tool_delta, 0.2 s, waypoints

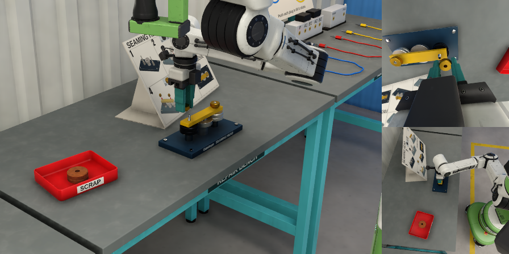R -9 663 1536, 0 100 0, -57 0 -82, 30. Base. Camera 797, 1 43 90, 100 -1 0

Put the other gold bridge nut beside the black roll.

R506487505500500489490 B500500500
